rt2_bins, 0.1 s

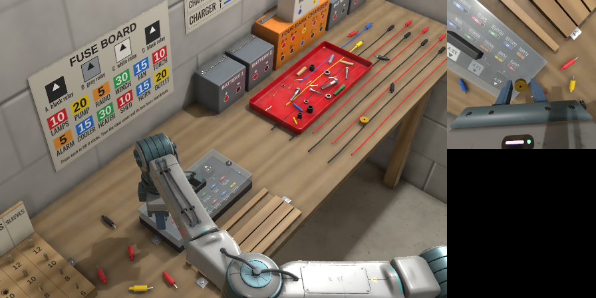R 675 99 73, 0 0 -100, -58 82 0, 38. Base. Camera 124 705 1150, 37 -59 -72, -84 -54 1

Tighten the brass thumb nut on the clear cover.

0 128 128 128 128 128 168 167 128 128 128
